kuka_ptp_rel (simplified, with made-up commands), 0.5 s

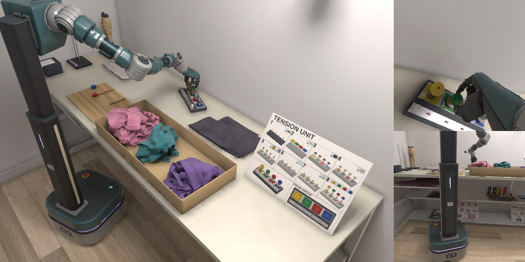R joints 22 51 -31 73 22 -56 65, 552 -484 875, 0 0 -100, 69 -72 0, 13, tips 9 27 124, 18 66 125, 7 45 63, -10 42 56, -22 42 51. Torso joints 854. Base. Camera -909 -1328 1827, 70 39 -60, 49 -87 0

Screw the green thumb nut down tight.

PTP_REL {A1 3.27, A2 -5.75, A3 1.98, A4 -3.49, A5 -7.06, A6 -12.70, A7 13.61}
GRIP(0.0)
SET_thumb({thumb_x 3.1, thumb_y 0.0, thumb_z 0.0})
SET_index({index_x -0.5, index_y 2.3, index_z 2.0})
